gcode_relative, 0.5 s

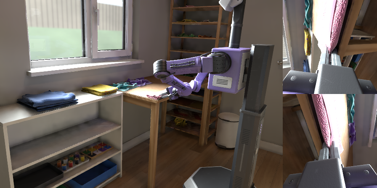R 493 -69 801, 91 -2 -41, 41 -1 91, 8. L 497 73 802, 91 -3 -42, -42 2 -91, 9. Base. Camera -342 1481 1243, 57 -78 -25, -80 -59 3

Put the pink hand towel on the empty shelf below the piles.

T1 G91 G1 X6.8 Y-0.1 Z42.7 A-0.2 B0.7 C0.1 S4.9
T2 G91 G1 X7.2 Y-0.4 Z42.7 A0.1 B0.3 C0.0 S6.9
